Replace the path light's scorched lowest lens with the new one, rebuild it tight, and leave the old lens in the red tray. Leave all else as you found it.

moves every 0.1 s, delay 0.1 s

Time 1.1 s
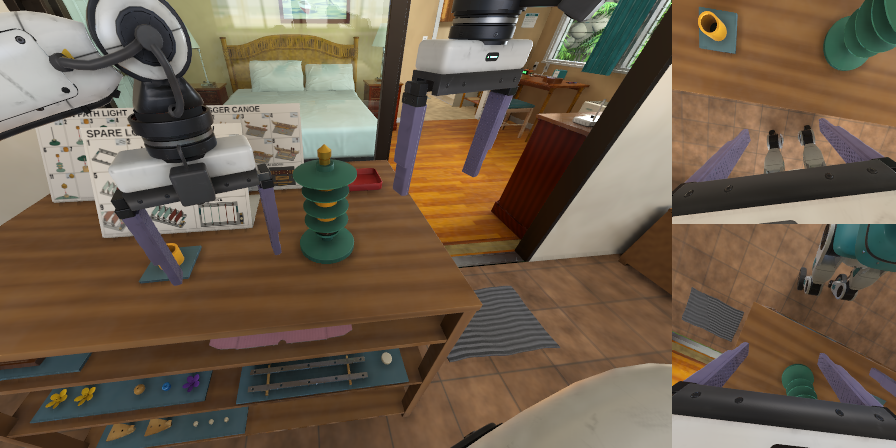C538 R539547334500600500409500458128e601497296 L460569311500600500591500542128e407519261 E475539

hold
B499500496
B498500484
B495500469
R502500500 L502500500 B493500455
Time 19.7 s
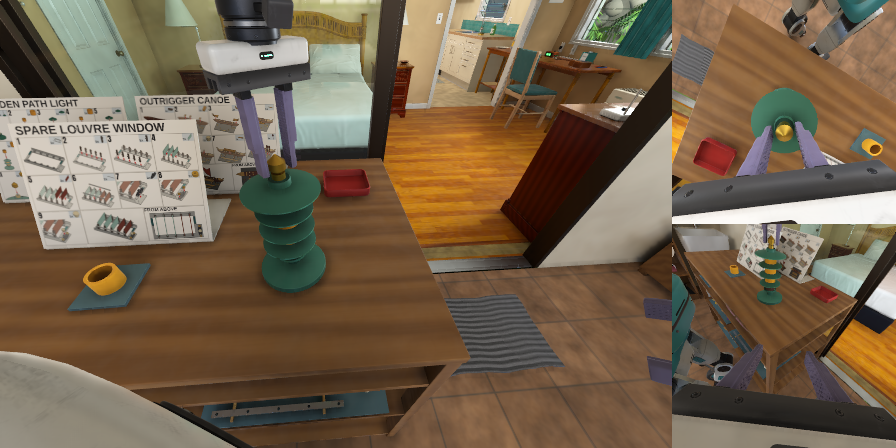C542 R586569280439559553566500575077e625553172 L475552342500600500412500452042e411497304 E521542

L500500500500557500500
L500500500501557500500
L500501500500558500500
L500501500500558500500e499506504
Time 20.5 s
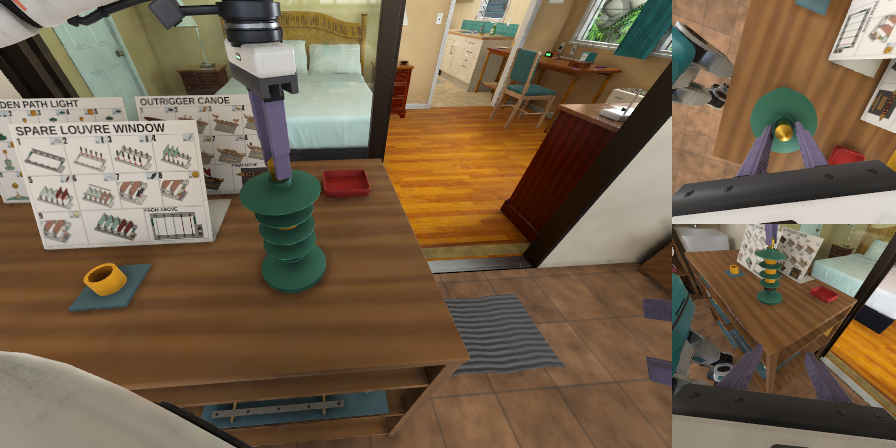C542 R586569280439559553566500575077e624553172 L475553342500600500466500594042e411505308 E521542

L500500500500557500500
L500500500500557500500
L500500500500557500500
L500500500500558500500e501505503
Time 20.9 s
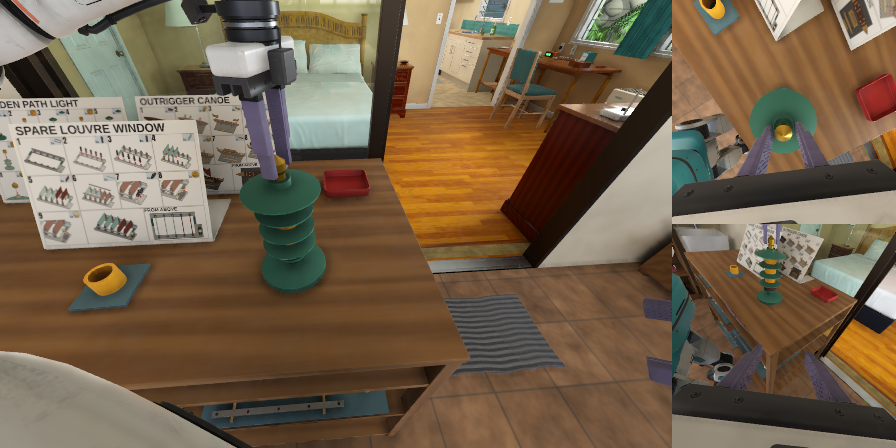C542 R586569280439559553566500575077e624553172 L475552342501600500550499587042e411508310 E521542

L500500500500558501500e501501501
L500500500500557501500e501497499
L500500500500557500500
L500500500500558500500e500502501
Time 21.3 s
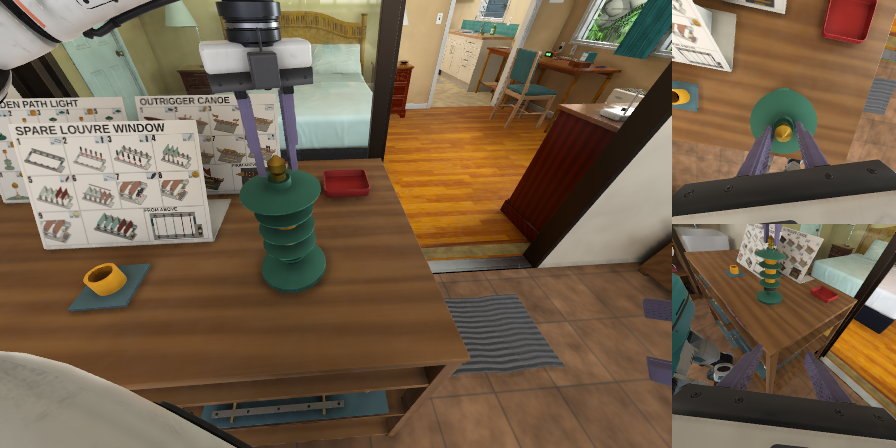C542 R586569280439559553566500575077e624553173 L475552342500600500598500518042e411508310 E521542

L500501500500558500500e500497499
L500500500500557500500
L500499500500549500477
L500500500500510501500e502499500
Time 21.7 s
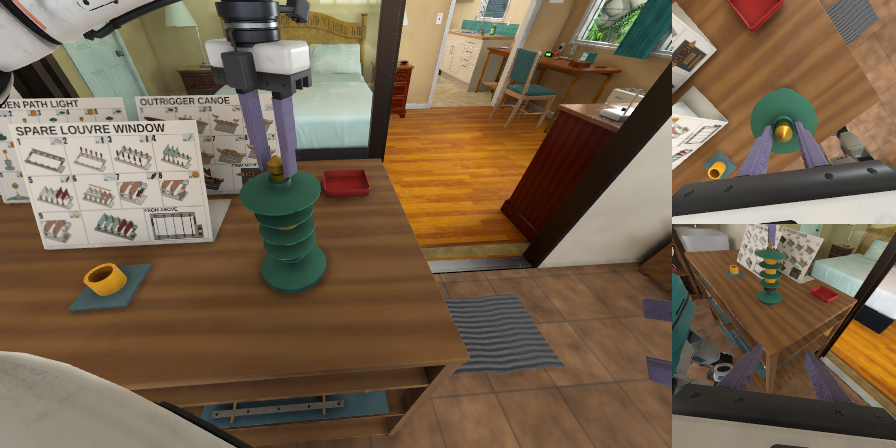C542 R586569280439559553566500575077e624553172 L475553342500600500580500441042e411509311 E521542

L500500500500467500500
L500500500500446500500
L500499500500442500500e500491496
L501499500500442500500
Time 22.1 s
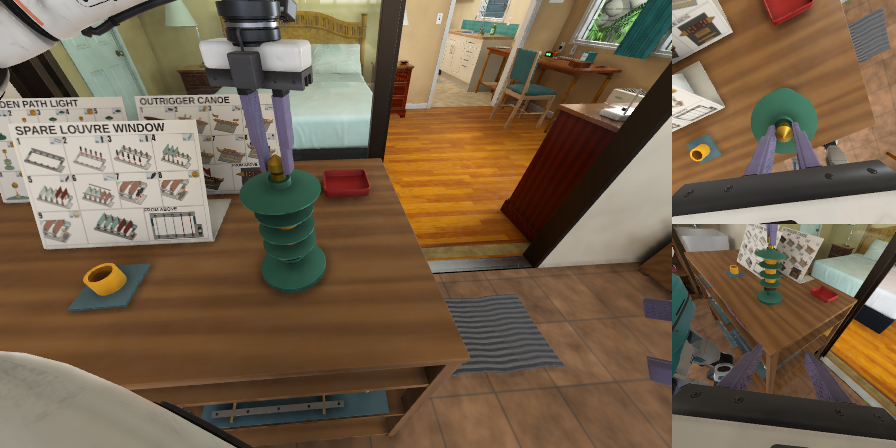C542 R586569280439559553566500575077e625553172 L475553342500600500600500501029e411506309 E521542

L501499500500442500500
L501499500500442500500e500492495
L501499500500443500500
L501500500500443500500
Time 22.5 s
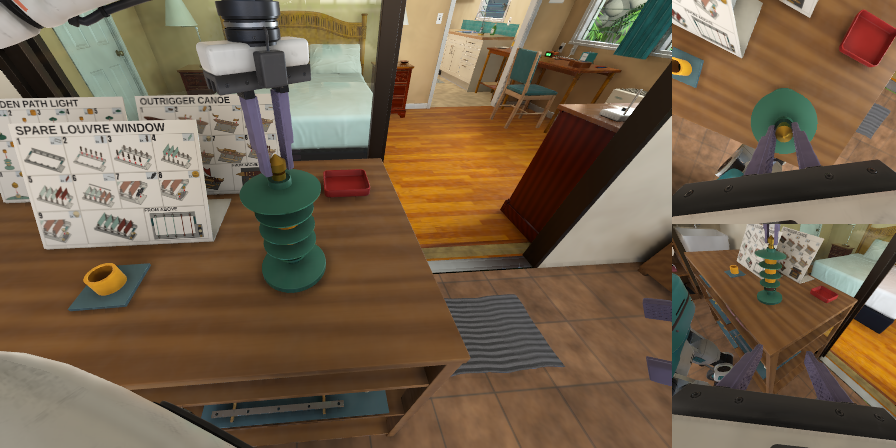C542 R586569280439559553566500575077e625553173 L475552342500600500564500577029e411503307 E521542

L502499500500442500500e501491495
L502499500500442500500
L502499500500443500500
L502499501500443500500e501490494
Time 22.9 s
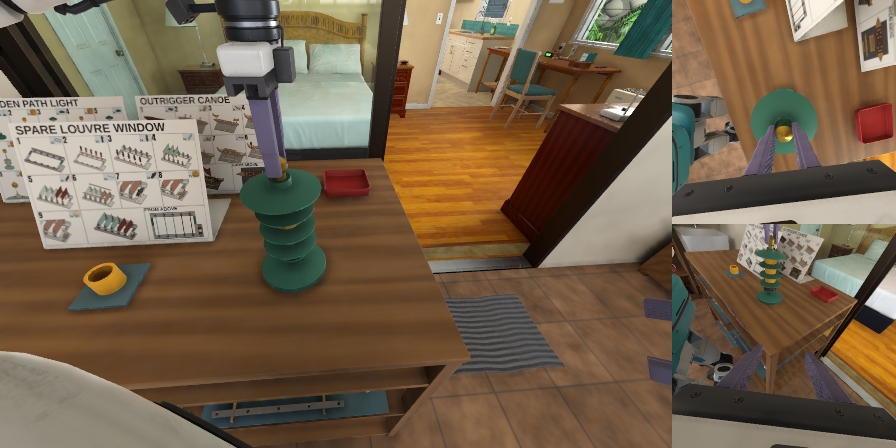C542 R586569280439559553566500575077e625553173 L475552342500600500482500598029e411500306 E521542

L502499501500442500500
L502499501501442500500
L502499501501443500500e502489493
L502499502501443500500
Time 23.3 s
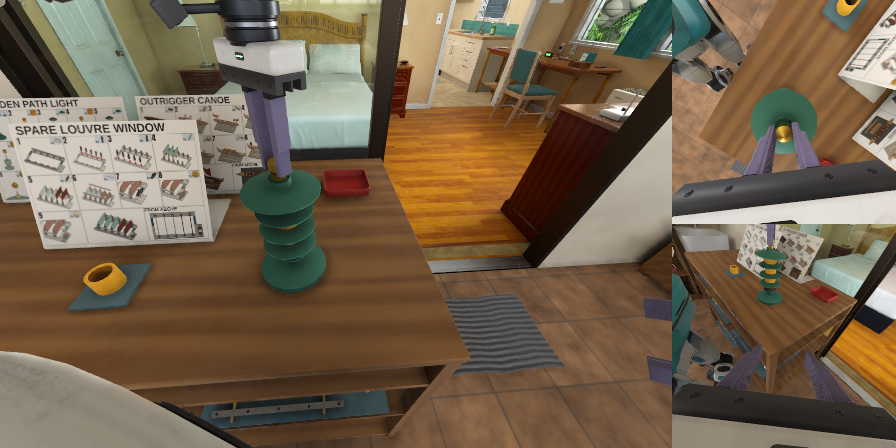C542 R586569280439559553566500575077e625553173 L475552341500600500414500551029e412496303 E521542

L501499502501442500500
L501499502501442500500e504488492
L501499502501442500500e503493496
L501499502500442500500
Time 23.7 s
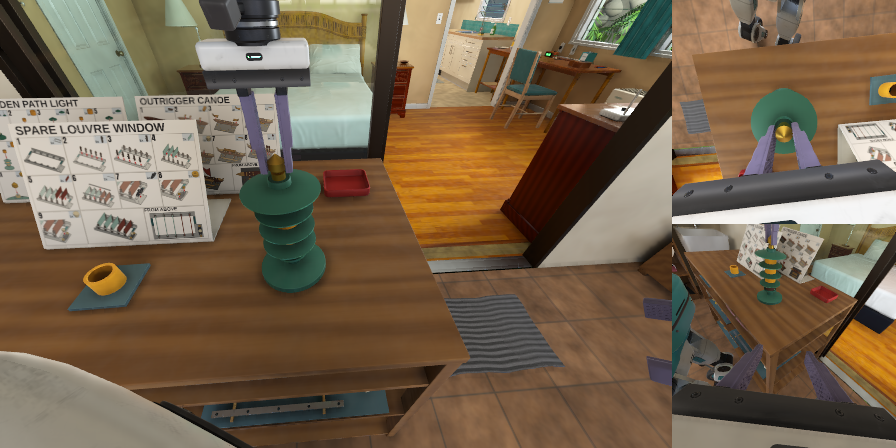C542 R586569280439559553566500575077e625553173 L475552342500600500406500467029e412492301 E521542

L500499502500443500500e501499500
L500500502501443501500
L500499502500442501500e501501501
L500499501500442500500
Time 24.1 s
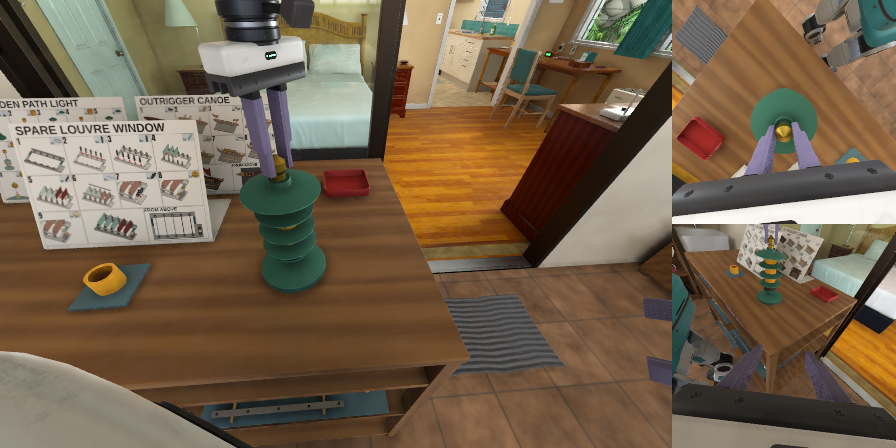C542 R586569280439559553566500575077e624553173 L475552342500600500464500407029e413491300 E521542

L500499501500446500513
L500500501500466500500
hold
hold
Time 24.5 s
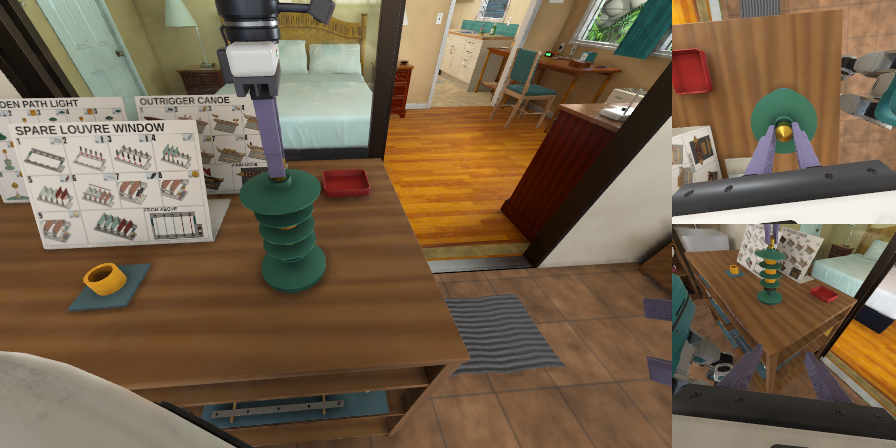C542 R586569280439559553566500575077e625553173 L475552342500600500515500401042e413490299 E521542

hold
hold
L500500500500524501500
L500500500500548501500
L500500500500557500500
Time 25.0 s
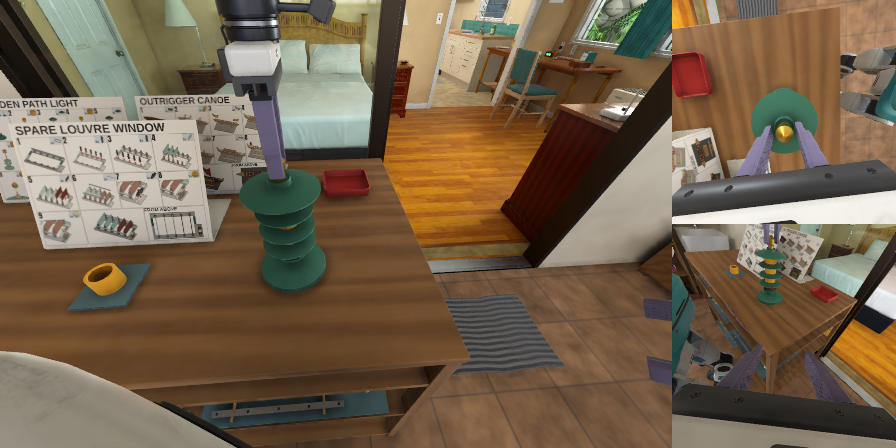C542 R586569280439559553566500575077e624553173 L475552342500600500491500400042e413492301 E521542

L499500500500557500500
L499500500500557500500e497509506
L500500500500558500500
L501500500500558500500
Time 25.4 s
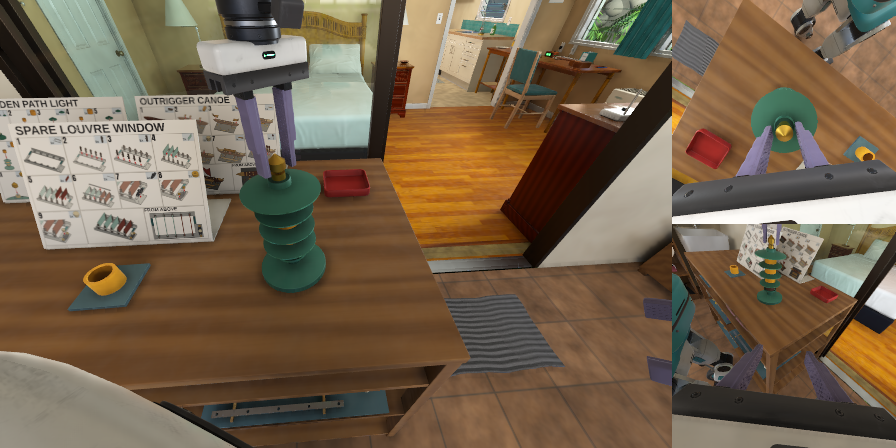C542 R586569280439559553566500575077e624553172 L475552342500600500418500442042e411497304 E521542

L500500500500557500500
L500500500500557500500e499507504
L500500500500558500500
L500500500500558500500
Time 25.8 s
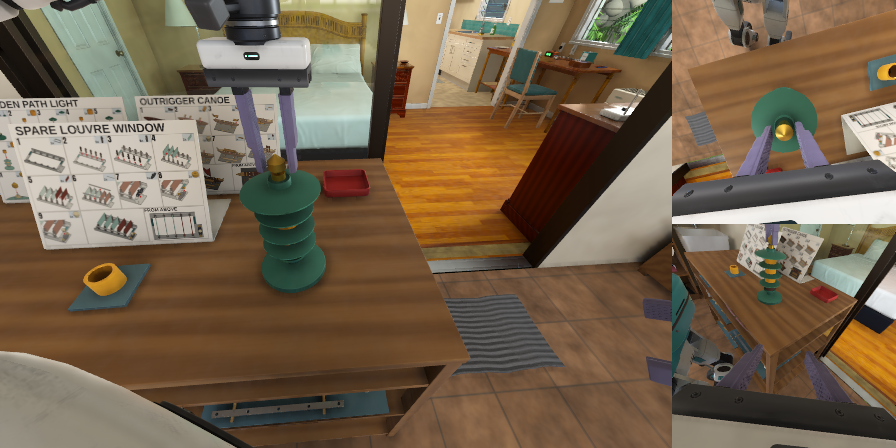C542 R586569280439559553566500575077e625553172 L475552342500600500403500525042e411500306 E521542

L500500500500557500500
L500500500500557500500e500506503
L500500500500558500500
L500500500500558500500
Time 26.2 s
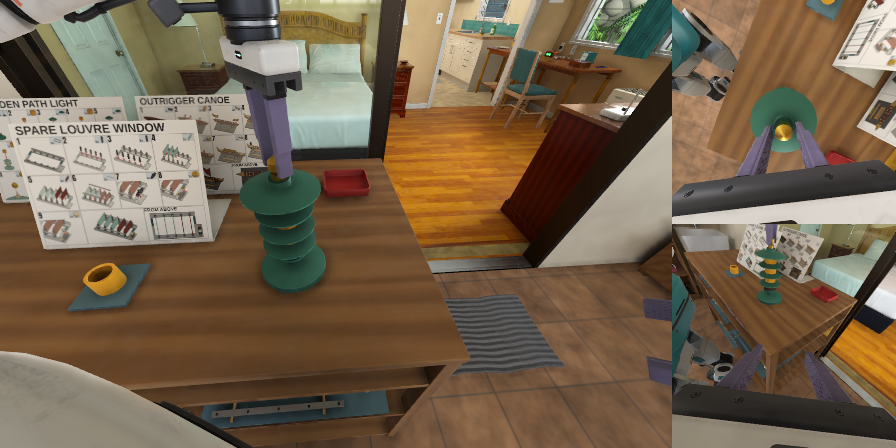C542 R586569280439559553566500575077e625553172 L475552342500600500456500590042e411504308 E521542

L500501500500557500500
L500500500500557500500e500505503
L500500500500558501500
L500500500500558501500
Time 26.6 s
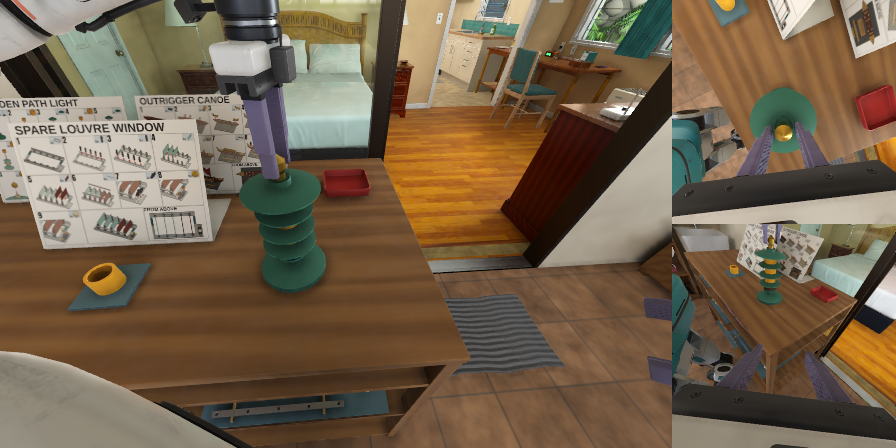C542 R586569280439559553566500575077e625553172 L475552342500600500540499592042e411507309 E521542

L500501500500557500500e501506503
L500500500500557500500e500498499
L500499500500558500500
L500499500500558500500e501501501
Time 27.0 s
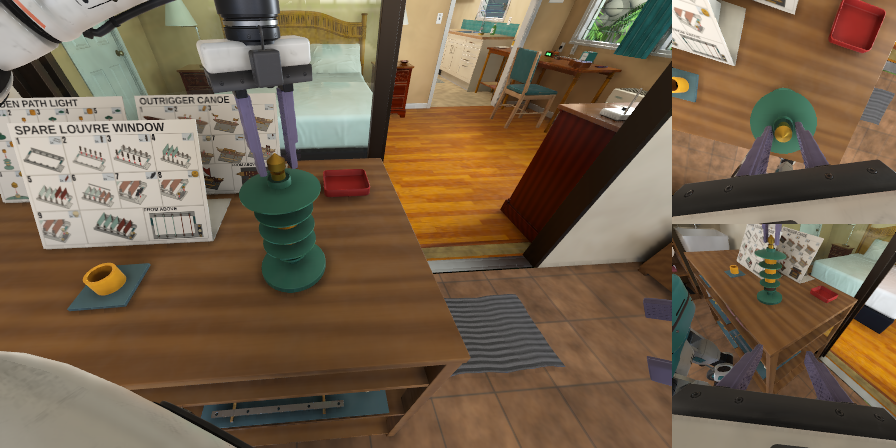C542 R586569280439559553566500575077e625553172 L475552342500600500596500528042e411508310 E521542

L500501500500557500500e500497499
L500500500500557500500
L500500499500550501476e501501501
L500501500500510501500
